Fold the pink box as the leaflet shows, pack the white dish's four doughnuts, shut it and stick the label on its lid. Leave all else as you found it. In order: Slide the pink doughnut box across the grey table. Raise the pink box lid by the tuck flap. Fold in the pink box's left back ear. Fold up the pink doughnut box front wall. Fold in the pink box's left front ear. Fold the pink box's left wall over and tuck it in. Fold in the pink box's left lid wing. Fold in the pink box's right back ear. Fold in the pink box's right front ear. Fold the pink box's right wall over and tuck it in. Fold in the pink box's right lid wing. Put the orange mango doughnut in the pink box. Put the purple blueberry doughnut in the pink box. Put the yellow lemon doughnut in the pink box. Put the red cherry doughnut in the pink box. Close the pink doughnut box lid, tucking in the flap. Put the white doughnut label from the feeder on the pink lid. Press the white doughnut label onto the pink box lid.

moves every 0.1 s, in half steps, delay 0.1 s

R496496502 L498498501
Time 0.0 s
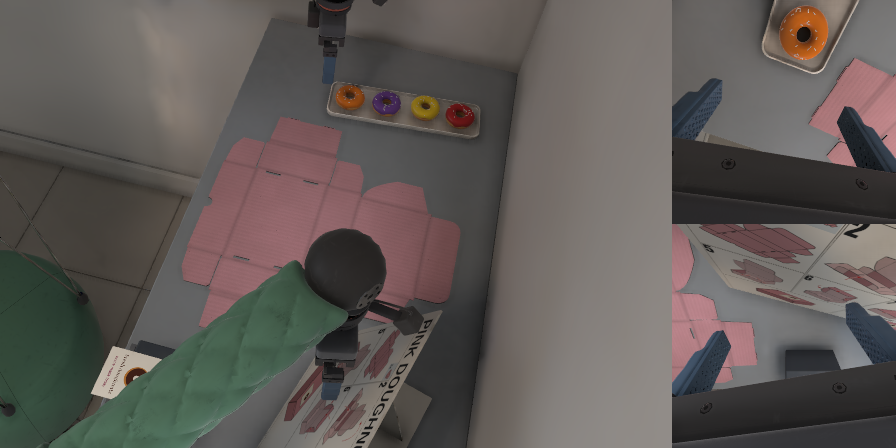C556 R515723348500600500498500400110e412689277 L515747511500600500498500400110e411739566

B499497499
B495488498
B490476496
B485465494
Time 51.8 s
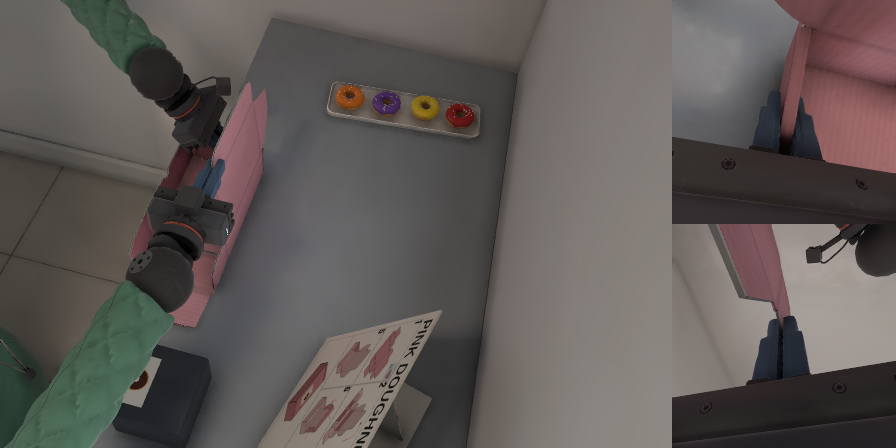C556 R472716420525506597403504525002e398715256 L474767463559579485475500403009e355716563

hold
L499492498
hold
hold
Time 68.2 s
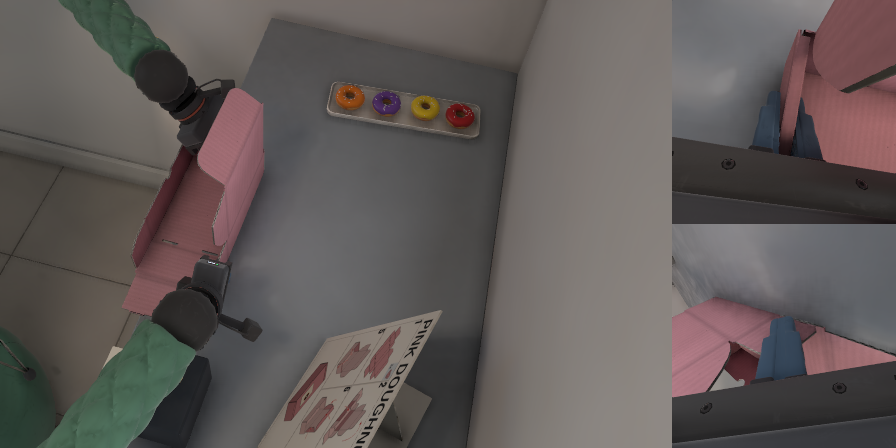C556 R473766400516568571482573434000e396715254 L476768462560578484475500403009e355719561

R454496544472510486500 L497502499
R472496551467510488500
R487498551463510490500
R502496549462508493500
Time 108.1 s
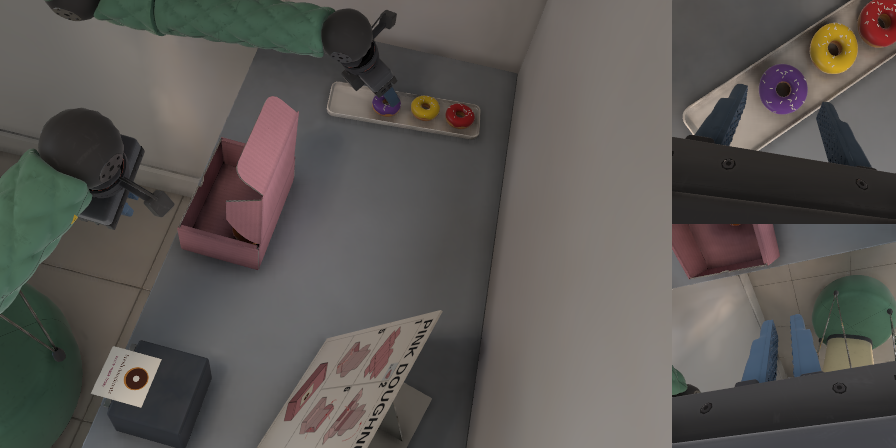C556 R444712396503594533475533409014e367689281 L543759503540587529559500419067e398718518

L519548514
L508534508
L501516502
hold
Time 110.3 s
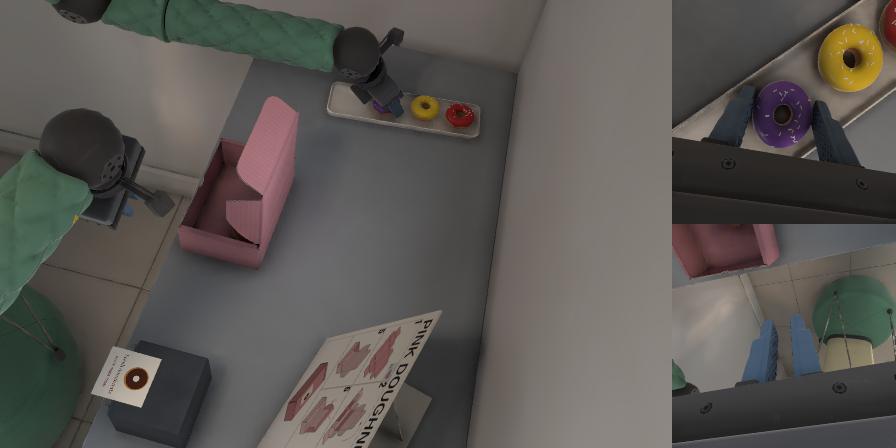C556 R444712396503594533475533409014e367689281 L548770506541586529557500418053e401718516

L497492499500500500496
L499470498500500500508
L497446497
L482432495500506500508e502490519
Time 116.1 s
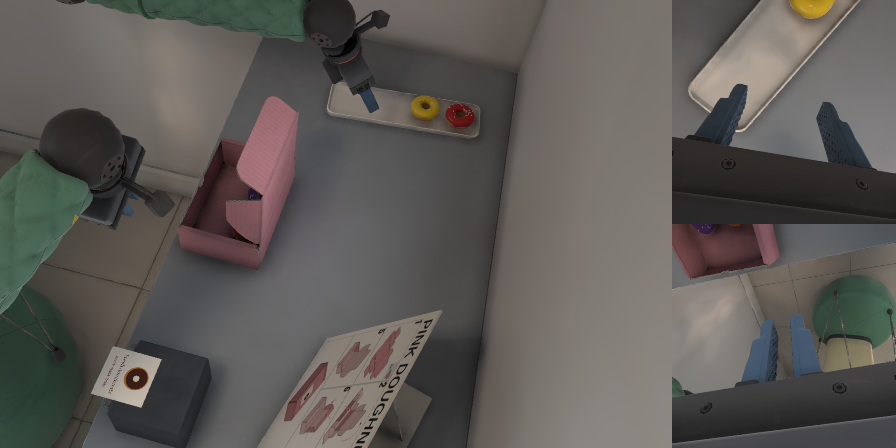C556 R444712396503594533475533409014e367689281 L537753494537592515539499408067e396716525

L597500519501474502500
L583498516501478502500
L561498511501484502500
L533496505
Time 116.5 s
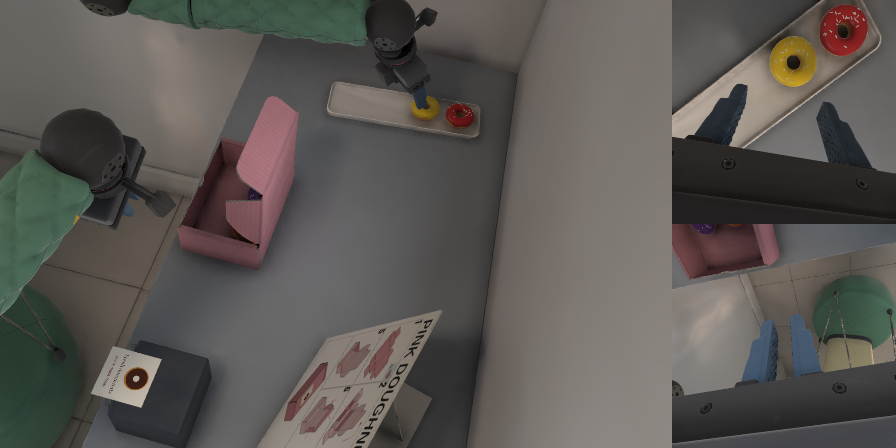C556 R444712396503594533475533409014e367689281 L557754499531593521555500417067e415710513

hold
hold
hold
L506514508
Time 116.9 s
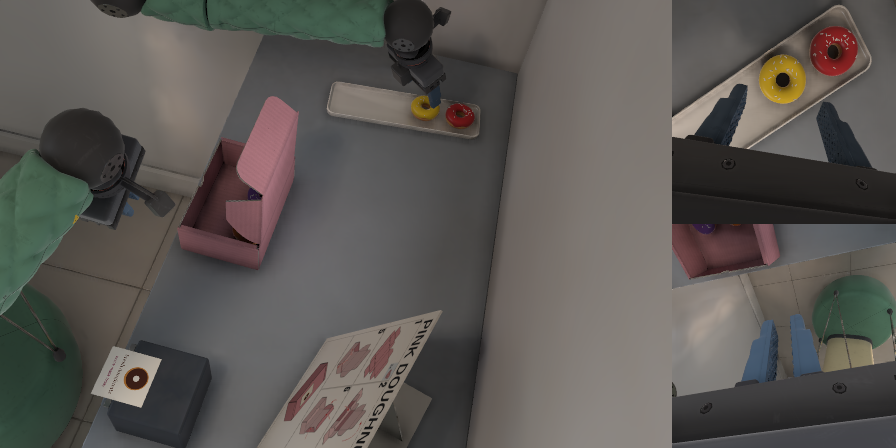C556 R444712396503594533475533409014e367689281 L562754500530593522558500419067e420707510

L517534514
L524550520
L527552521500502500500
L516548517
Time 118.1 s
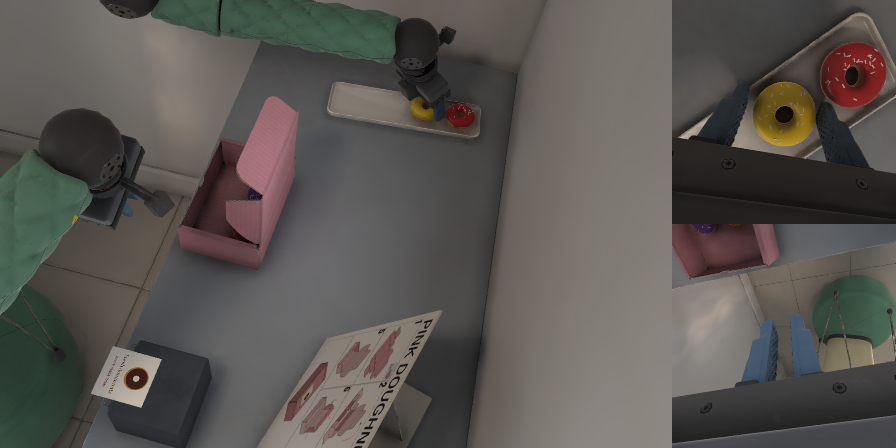C556 R444712396503594533475533409014e367689281 L568769505531593521557500418064e425705506

L497496499500500500497
hold
L497494499499500498497
hold
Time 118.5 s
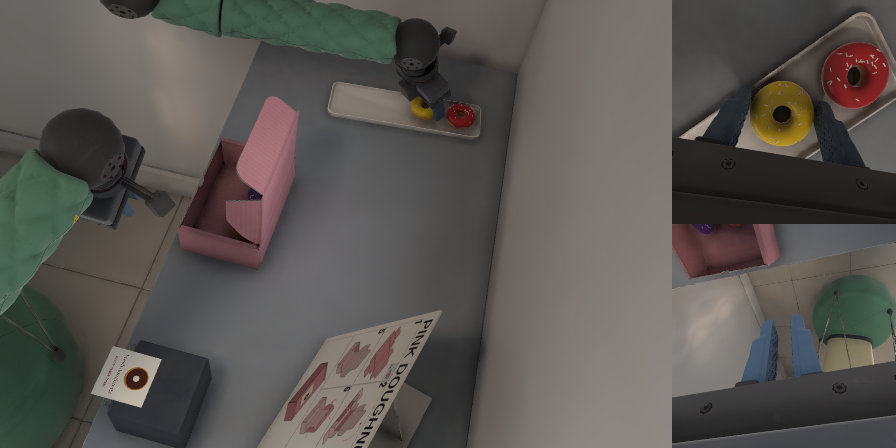C556 R444712396503594533475533409014e367689281 L568769505530593521557500418058e425705506

hold
L497494499500500500497
hold
L497496499
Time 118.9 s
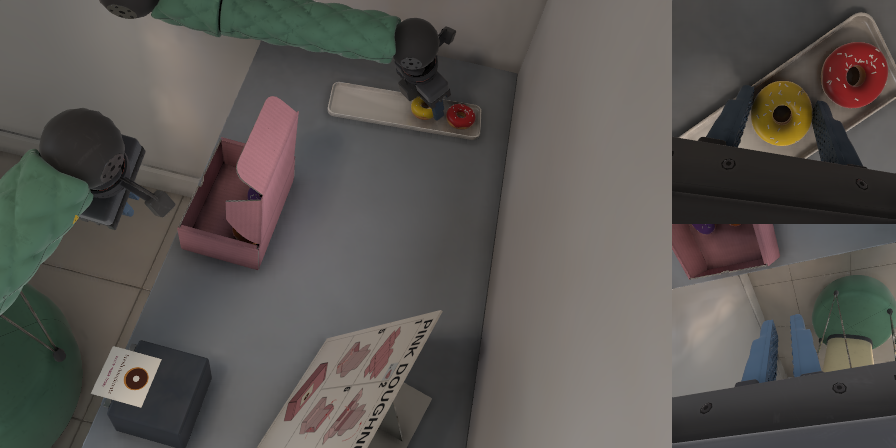C556 R444712396503594533475533409014e367689281 L568769505531593521557500418055e425705506

hold
L497496499502500499497
L497496499502500499496
L497496499500500500508
hold
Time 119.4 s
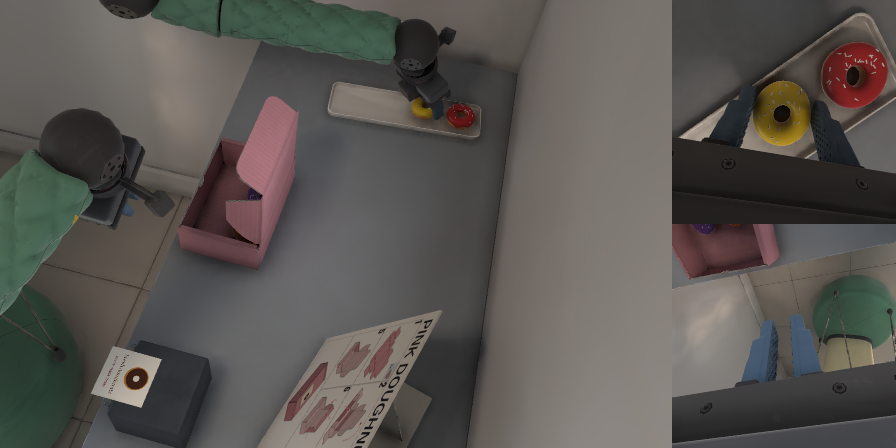C556 R444712396503594533475533409014e367689281 L568769505531593522557500418052e425705506

L497492499500500500508
L497470499e515486500
L493446499
L479432496500506500500
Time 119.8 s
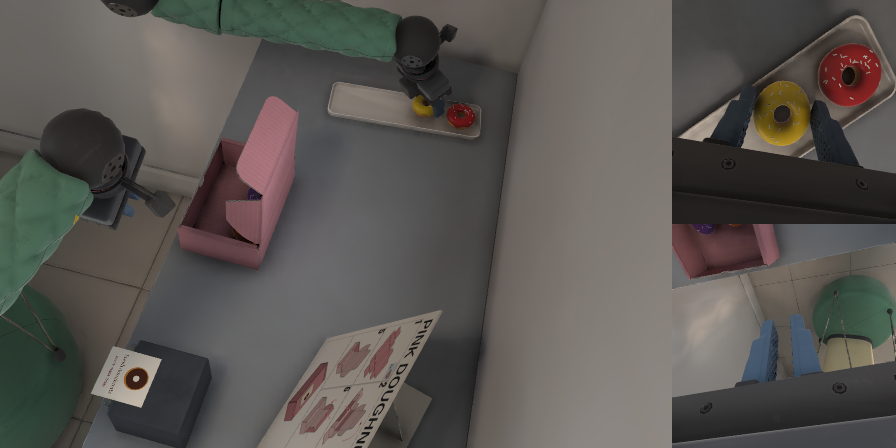C556 R444712396503594533475533409014e367689281 L568766505531593522557500418051e425704507

L458434490500512500500
L431454482500520500500
L408474474500526500500
L397486473500530500508
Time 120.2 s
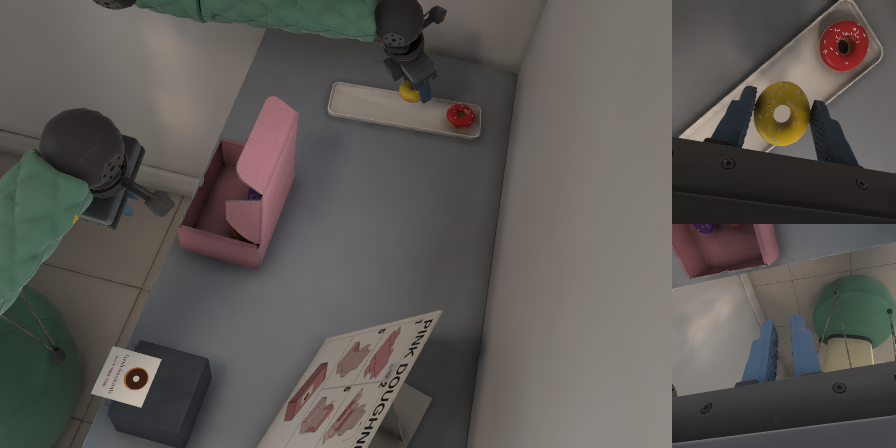C556 R444712396503594533475533409014e367689281 L557755502533593518548500412051e416708515

L391488471500532500500
L396490471498532501500
L393490470498532501500
L393488470500532500500e430504554
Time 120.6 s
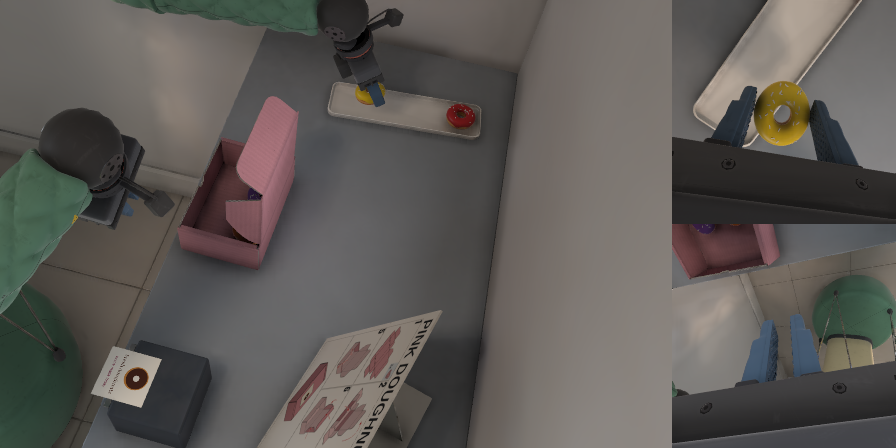C556 R444712396503594533475533409014e367689281 L535753496537593510526500403051e397714528

L391488471501532502500e432500555
L394488472501530502500e435496552
L391490469498532501500
L391488469498532501500
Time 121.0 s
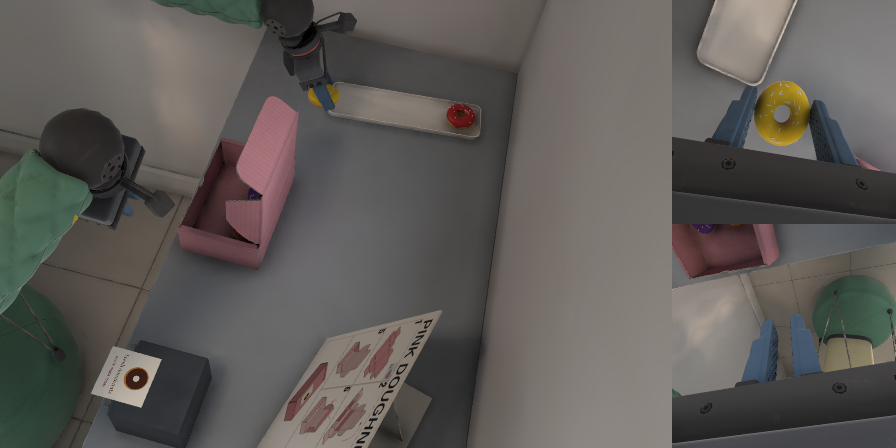C556 R444712396503594533475533409014e367689281 L513751489538593502503501400050e380715540

L393488470500530500500
L399490459500528500500
L405492445501526502500
L423494427501520502500
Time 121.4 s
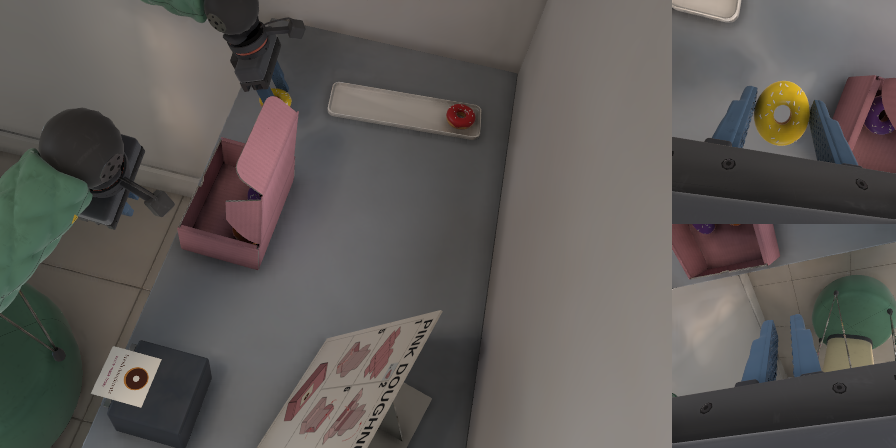C556 R444712396503594533475533409014e367689281 L491749481537593493482500402050e365712551

L438496411498512501500
L455498402498506501500
L465500393
L469500393
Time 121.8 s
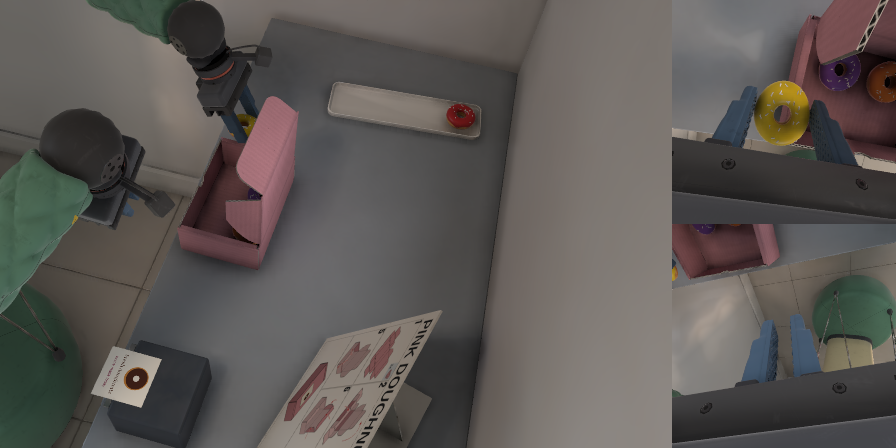C556 R444712396503594533475533409014e367689281 L479749462536593490474500404050e361715548

L470500395
L470500395
L471502397
L472524416
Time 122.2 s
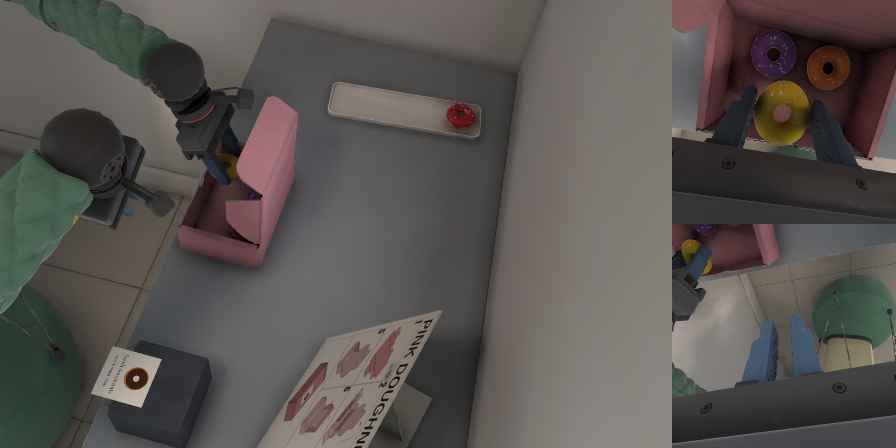C556 R444712396503594533475533409014e367689281 L474749440536593490474500403050e364723533

L477548438
L485566465
L492570491
L496562500
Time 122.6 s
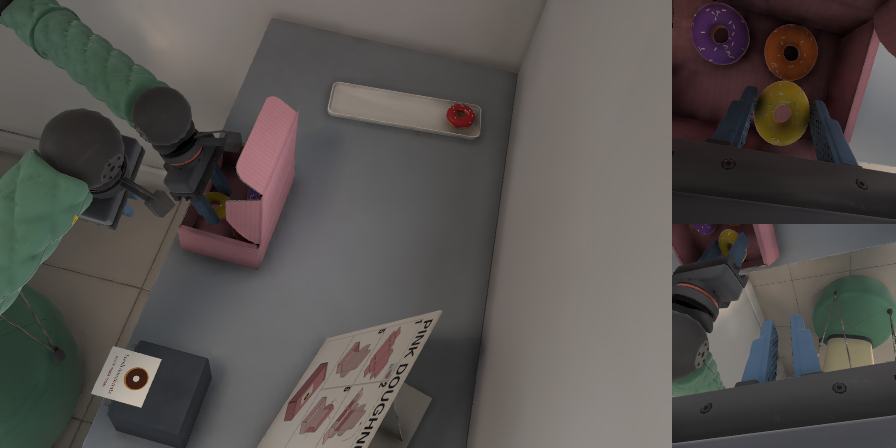C556 R444712396503594533475533409014e367689281 L470761428536593490474500403050e363728523

L496546502500500500513
L497524499
hold
L497496499
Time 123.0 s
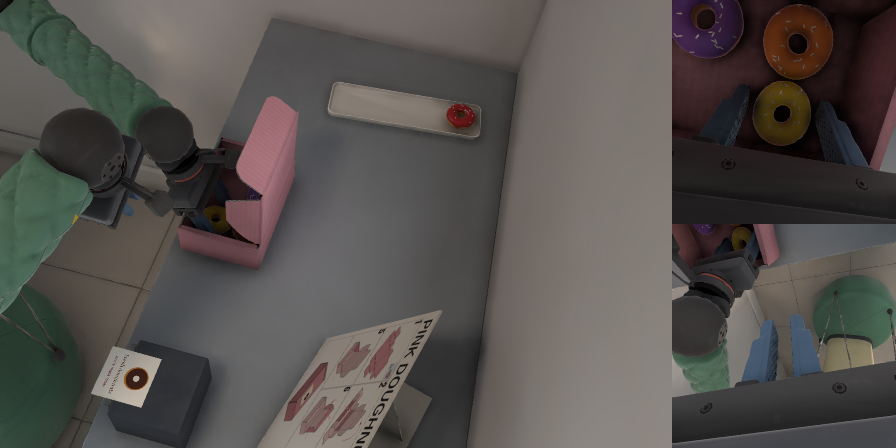C556 R444712396503594533475533409014e367689281 L470770428536593490474500404063e360729522

hold
hold
hold
L497470499
L500438500
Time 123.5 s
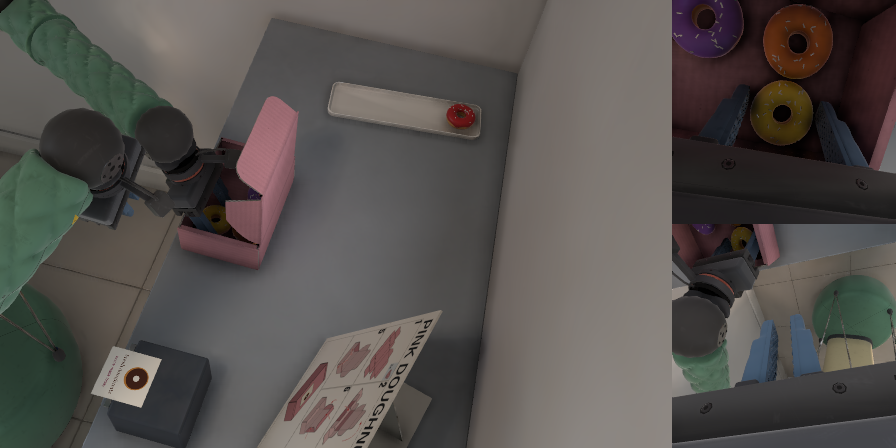C556 R444712396503594533475533409014e367689281 L470769429536593490474500404063e360729522

L504414505
L508406518
L515432555
L523466588500500500503
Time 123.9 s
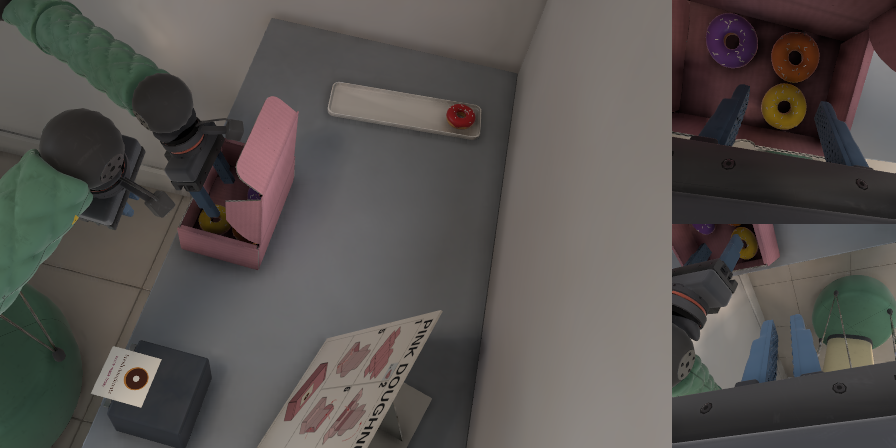C556 R444712396503594533475533409014e367689281 L471752431536593490474500404063e364727524

L526488606
L524492607
L524492607
L528492605501498497500
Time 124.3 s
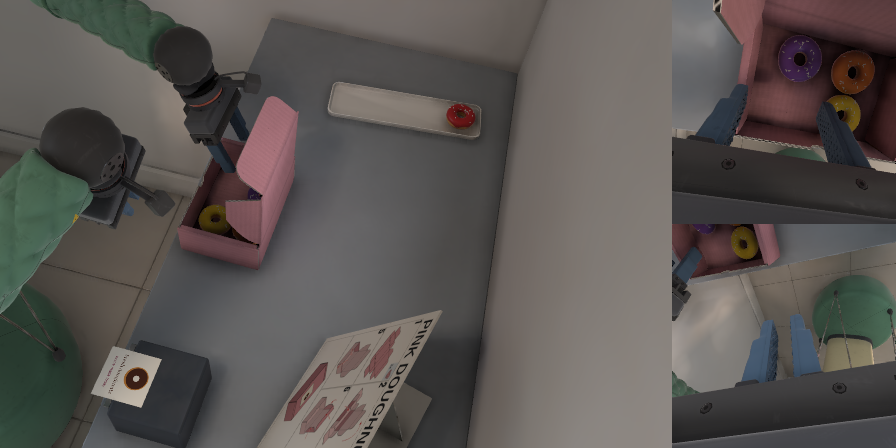C556 R444712396503594533475533409014e367689281 L477749454536593490474500404066e363720538

L533494601502494499500
L541496595500486500500
L554500584500476500500
L568504566502466499500
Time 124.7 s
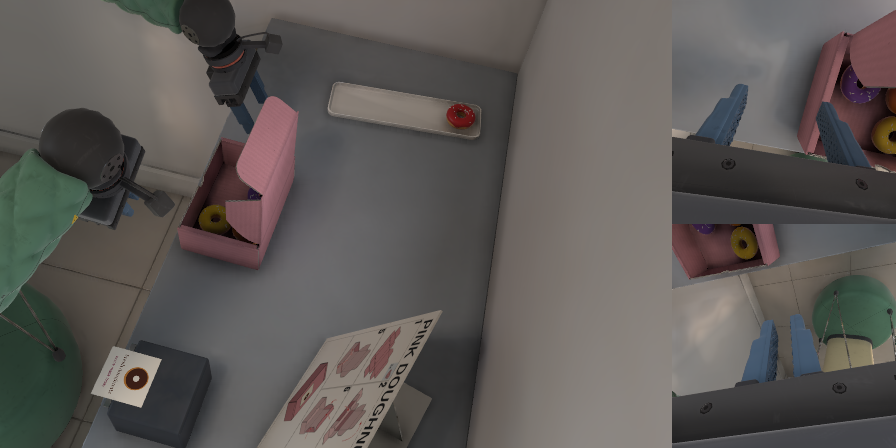C556 R444712396503594533475533409014e367689281 L487749478537593493484500401066e362713550

L584502542502466499500
L598502530502468499500
L605502522502472499500
L607500517499474498500
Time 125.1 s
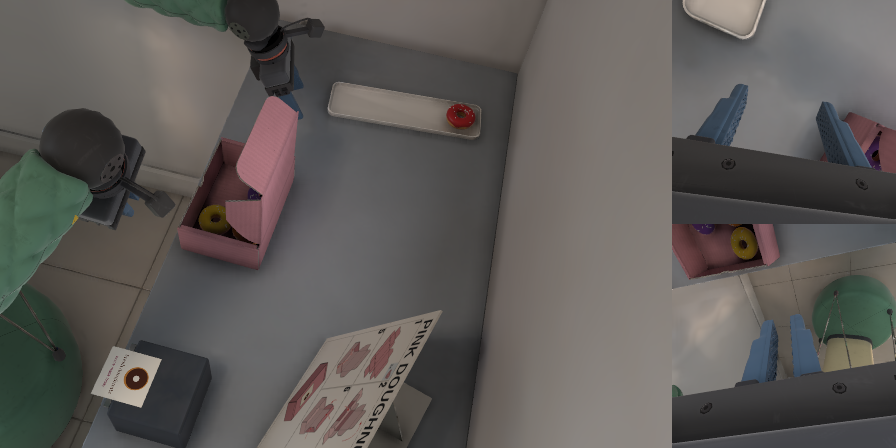C556 R444712396503594533475533409014e367689281 L508751486537593503507500400066e375717540

L605498516499476498500
L607498515502476499500
L606500513502476499500
L608500512499476498500
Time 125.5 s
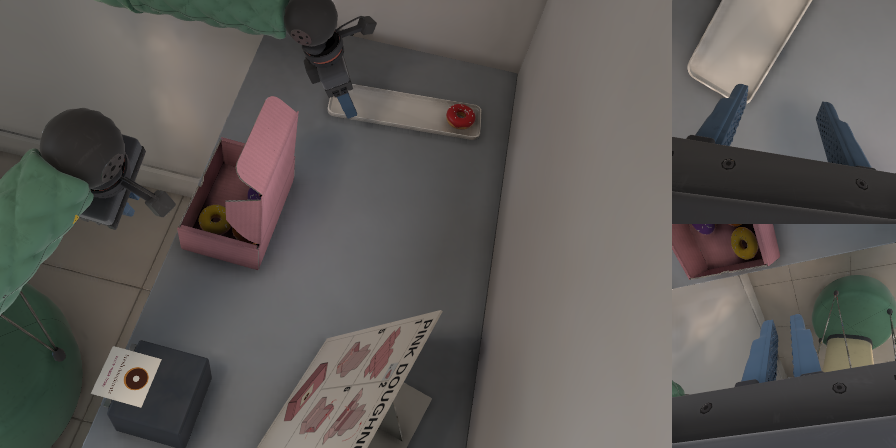C556 R444712396503594533475533409014e367689281 L531752490536593509525500403066e393716528

L606500513501476497500
L608500512502476499500
L608500512502476499500
L609498514501476497500
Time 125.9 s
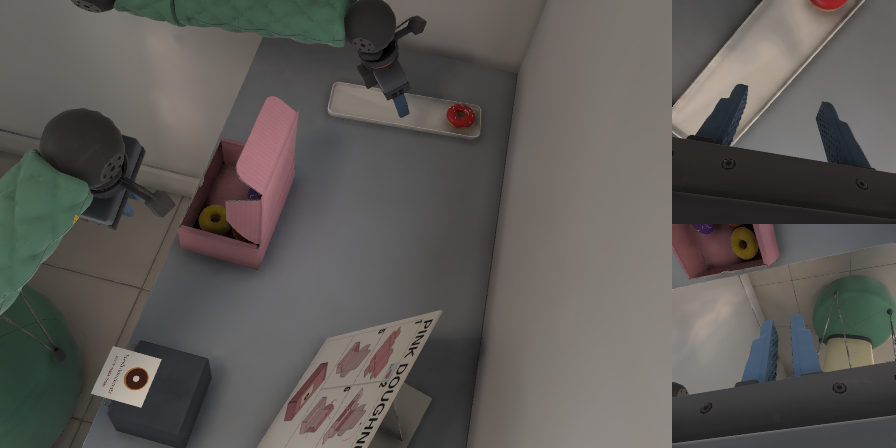C556 R444712396503594533475533409014e367689281 L551753493534593515539500408066e407713518

L606498513499476498500
L601498513500478500500
L583496510502482499500
L561494506501486497500
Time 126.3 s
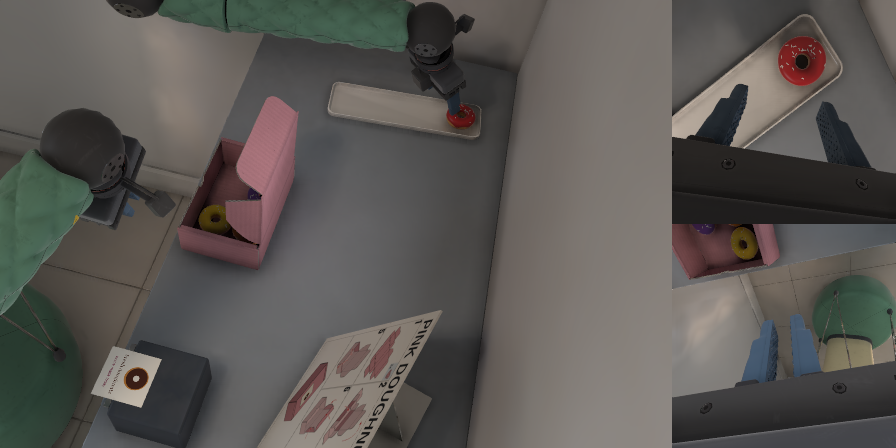C556 R444712396503594533475533409014e367689281 L574754496531593520554500416066e428702505

L531494502501492497500
hold
L497496499
hold
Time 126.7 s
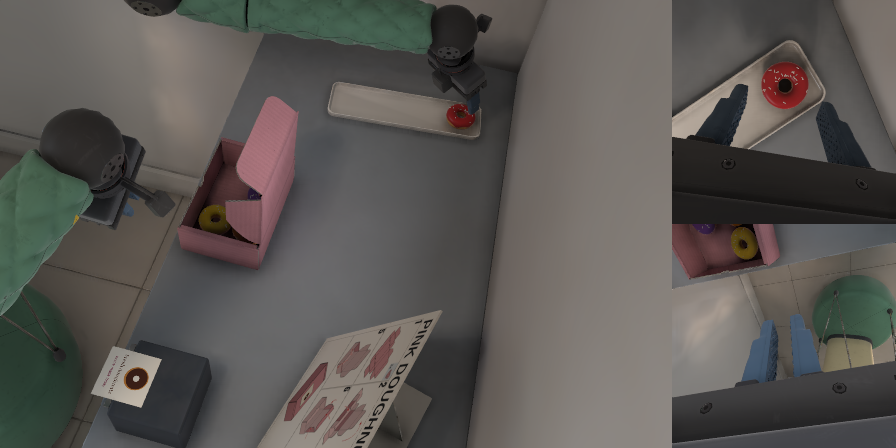C556 R444712396503594533475533409014e367689281 L580754497530593522559500419066e436696499

L500498500
L506516504500504500500
L514534507500510500500
L520550511500514500500
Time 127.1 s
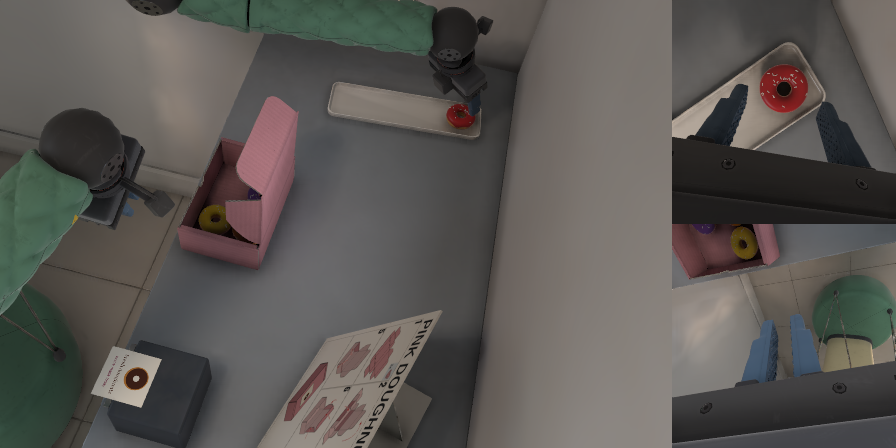C556 R444712396503594533475533409014e367689281 L582757498531593521557500418066e437695498

L521554513500514500500
L513550510500510500500
L504534505
L498514501
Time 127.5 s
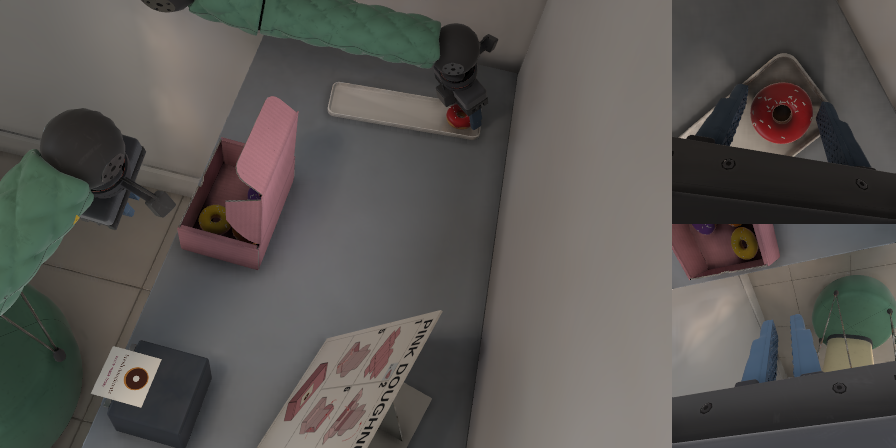C556 R444712396503594533475533409014e367689281 L586769500532593519550500413066e443690495

hold
hold
L493498499499500498497
hold
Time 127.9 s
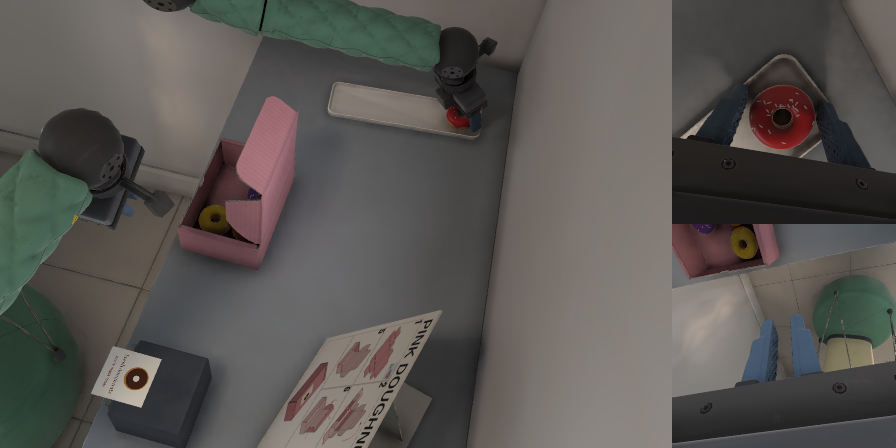C556 R444712396503594533475533409014e367689281 L586770500532593519550500413066e444688494

hold
L496498500498498501497
hold
L495498498500500500497
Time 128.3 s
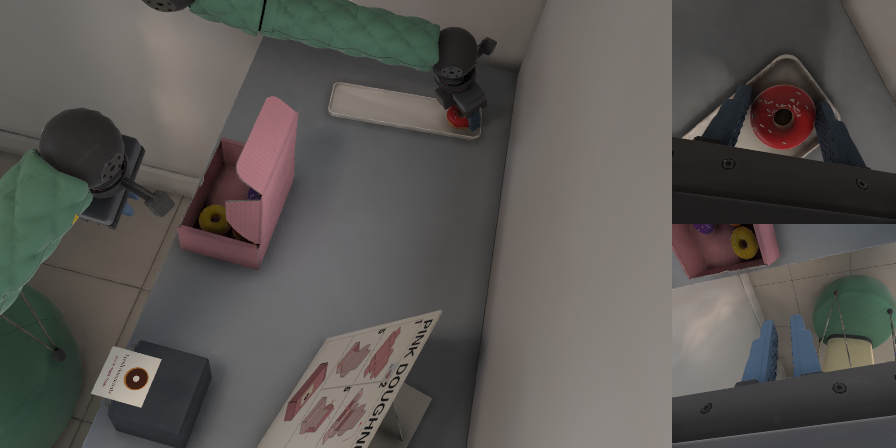C556 R444712396503594533475533409014e367689281 L586770500533593519550500413060e444689494

hold
L495496498500500500497
hold
hold
hold
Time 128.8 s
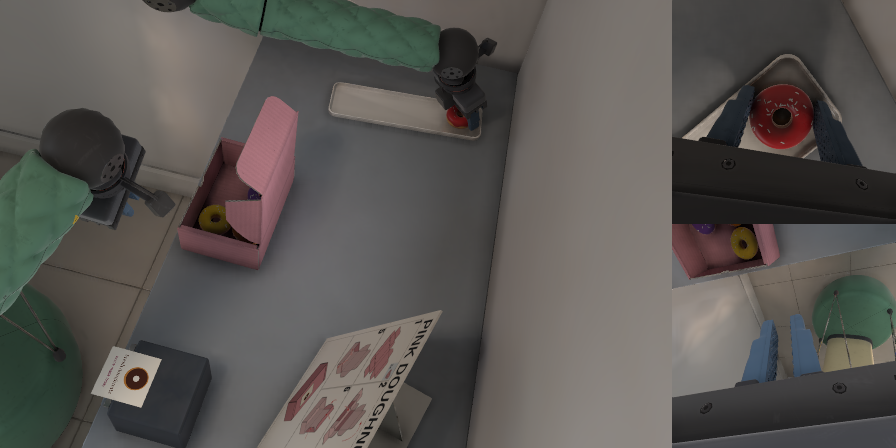C556 R444712396503594533475533409014e367689281 L586770500532593519550501413055e444689494

L495496498497500499497
L495496498499500498496
L496496500500500500508
hold
L495496498500500500497
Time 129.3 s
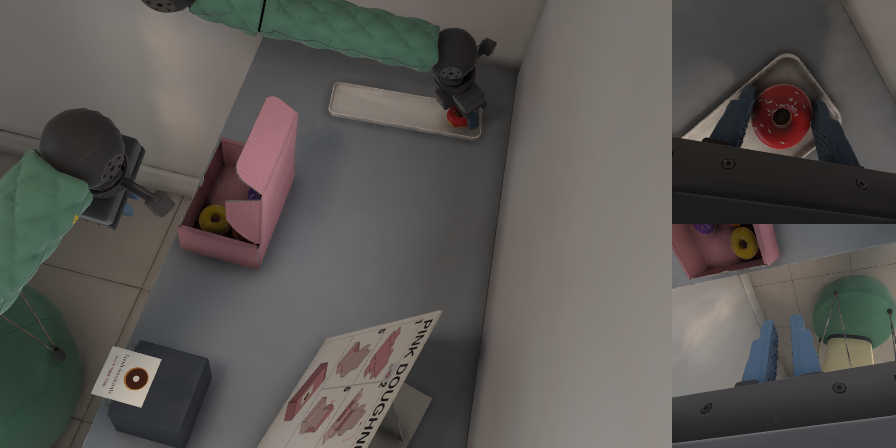C556 R444712396503594533475533409014e367689281 L586770500533593519549500413052e444689494

L495496498
L496494500500500500508
hold
L496494500499498498508
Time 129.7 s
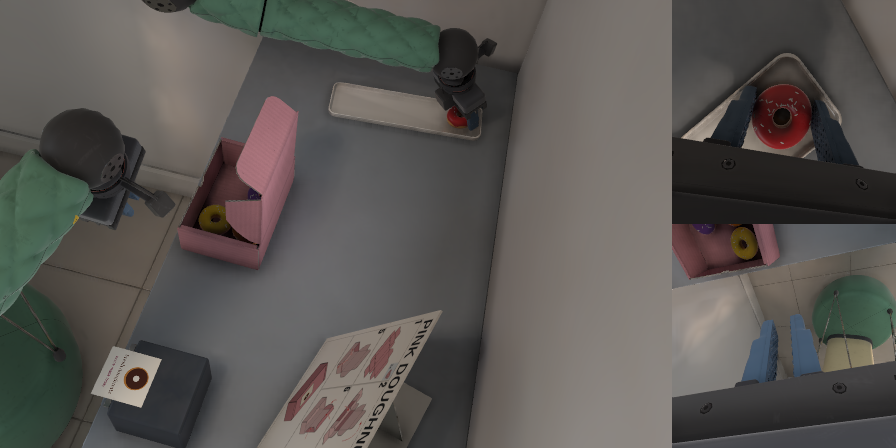C556 R444712396503594533475533409014e367689281 L586770500532593519549500413051e444689494

hold
L495494498500500500500
hold
L496490500
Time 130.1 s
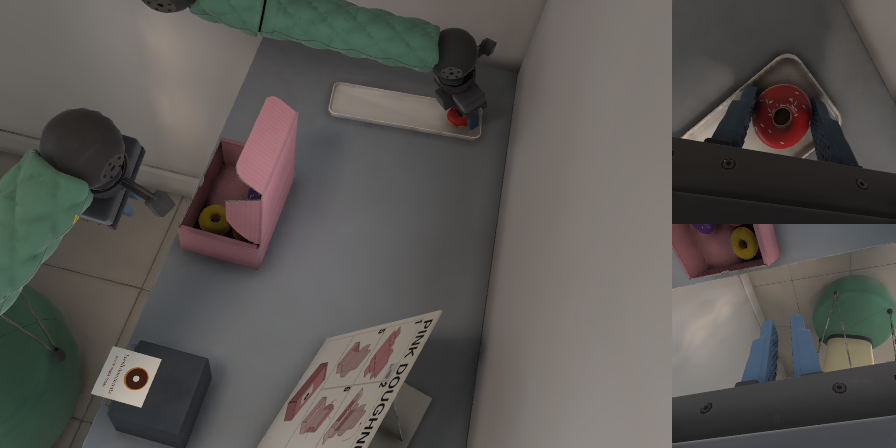C556 R444712396503594533475533409014e367689281 L586770500533593519550500413050e444689494

L496470500
L493446499
L480434498500504500500
L458434494500508500508e471524534
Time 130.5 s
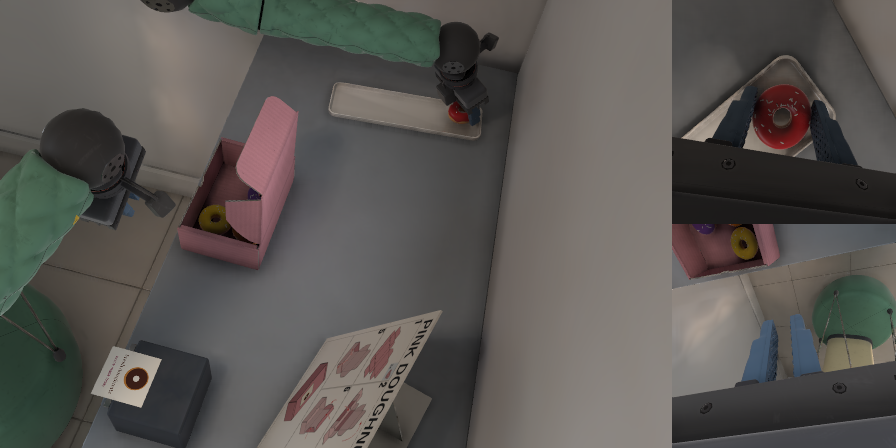C556 R444712396503594533475533409014e367689281 L586765500532593519550500413050e442690496

L428454490500514500500
L403474483500522500500
L392486481500524500500
L391488480498524501500
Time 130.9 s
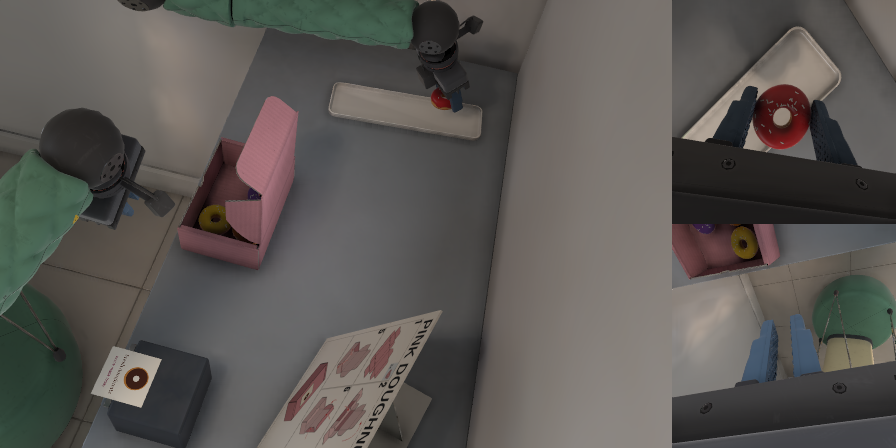C556 R444712396503594533475533409014e367689281 L570755497535592515538500408049e422705512

L393490479498524501500
L392490481500524500500
L394490481501524502500
L389490480501524502500
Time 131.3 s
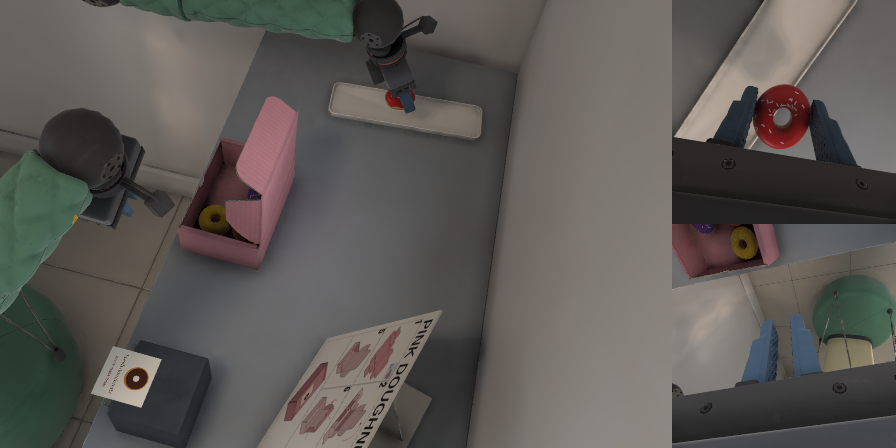C556 R444712396503594533475533409014e367689281 L550753493537592509524500403049e407712521

L389490480500524500500e426512556
L392490481498524501500
L389490480498524501500
L389488480500524500500
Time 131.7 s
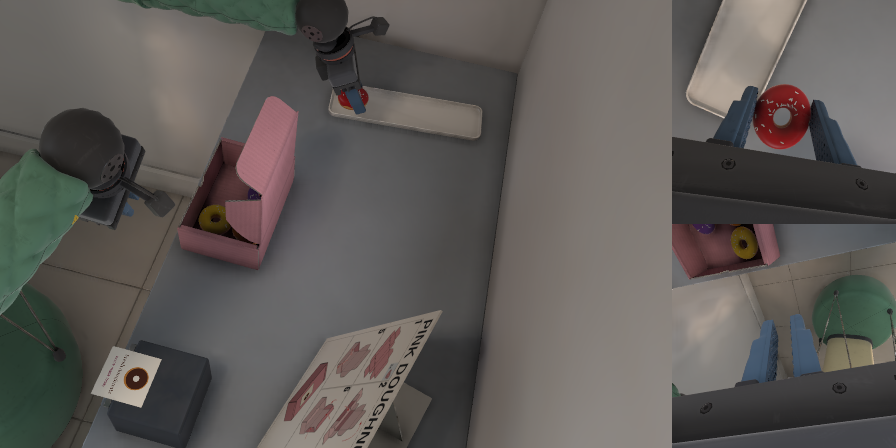C556 R444712396503594533475533409014e367689281 L527752489538593503507500400049e389715534

L388490479501524502500
L390490478501524502500
L393490474500524500500
L397490468498522501500
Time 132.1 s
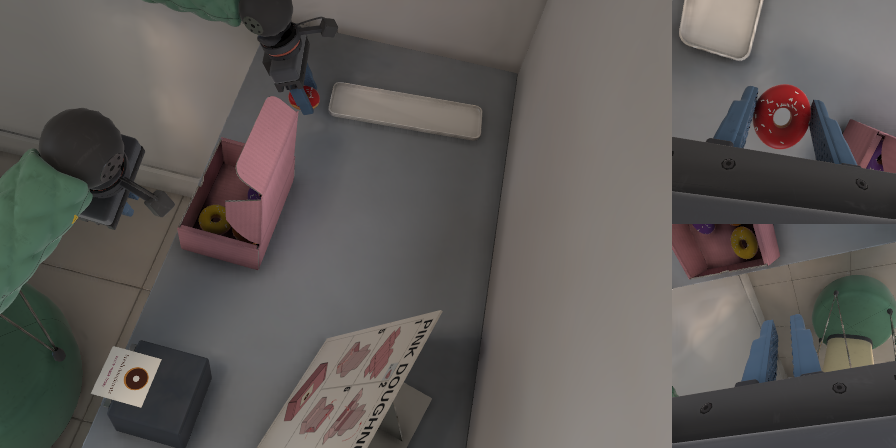C556 R444712396503594533475533409014e367689281 L504750485537593497489501401049e372714545

L407492451498518501500
L418496431500514500500
L439498413501508502500
L455500402501504502500
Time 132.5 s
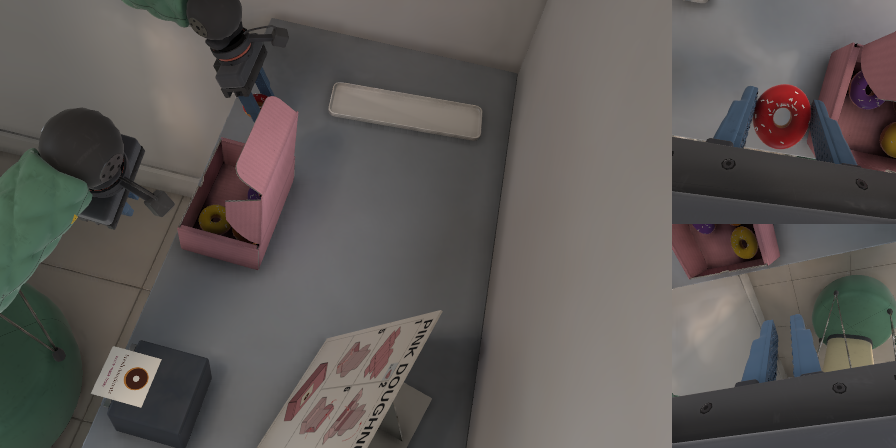C556 R444712396503594533475533409014e367689281 L483748472537593491475500403049e360715548

L468502396500502500500
L472508399
L475532422
L480560454
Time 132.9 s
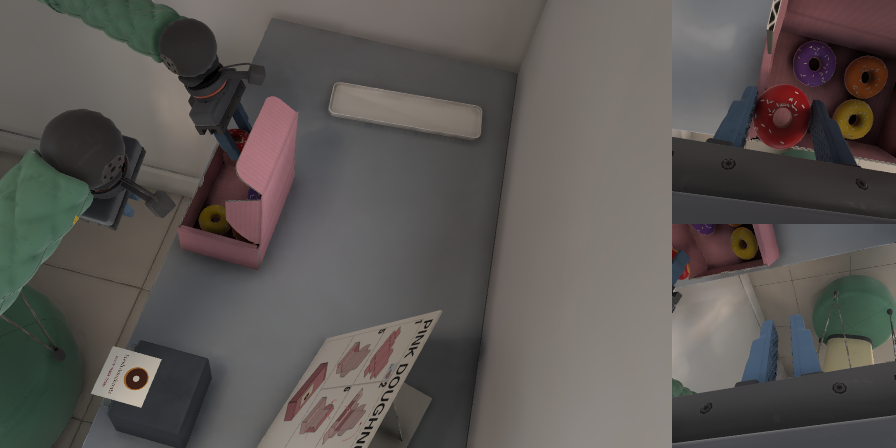C556 R444712396503594533475533409014e367689281 L477750453536593491474500403049e362721539

L486572478
L493566494
L496556500
L497546499500500500515
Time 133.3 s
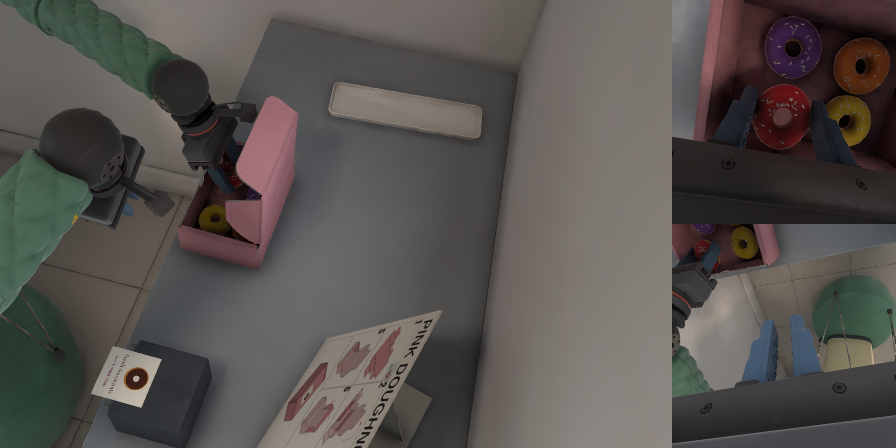C556 R444712396503594533475533409014e367689281 L475764447536593490474500403049e358724533

L497524499
hold
L498496501
hold
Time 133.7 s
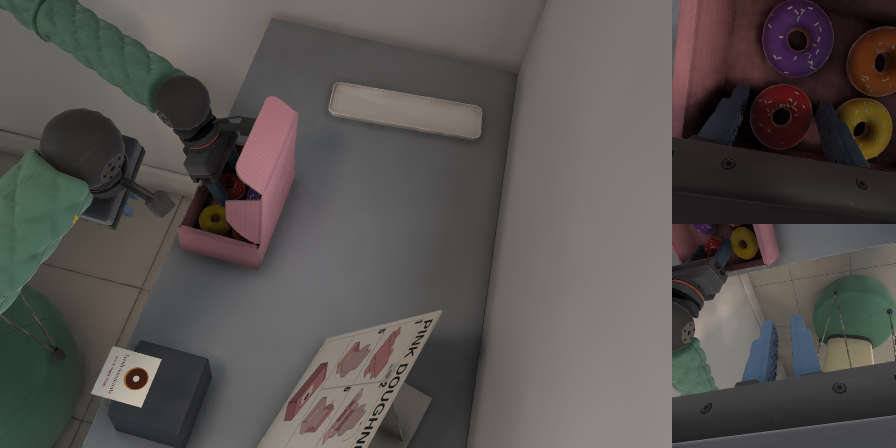C556 R444712396503594533475533409014e367689281 L475770447536593490474500403064e357725532

hold
hold
L499470498
L499442498
L503414501
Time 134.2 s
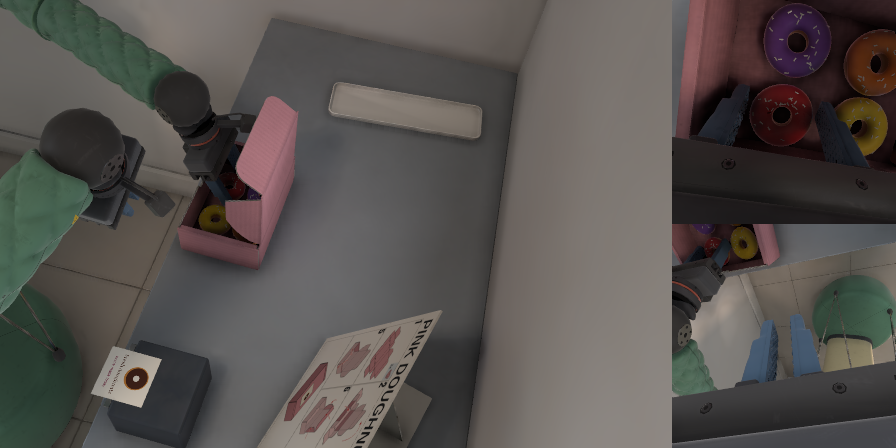C556 R444712396503594533475533409014e367689281 L475767447536593490474500403064e357725533

L504406509
L512424543
L518458577
L525478598498500501500
